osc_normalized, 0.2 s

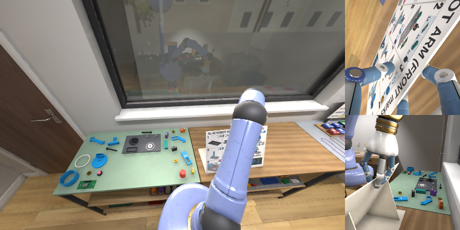R 473 -323 1044, -23 1 -97, 97 0 -23, 24, tips 0 -23 146, 15 10 146, -17 10 146. Base. Camera 24 144 1623, 74 -6 -66, -8 -100 0

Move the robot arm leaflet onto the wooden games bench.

[0.000, 0.000, 0.000, 0.000, 0.000, 0.000, 0.08, 0.000, -0.071, 0.002, 0.054, 0.029, 0.004, -0.092, 0.050, -0.004, 0.000, 0.000, 0.000]
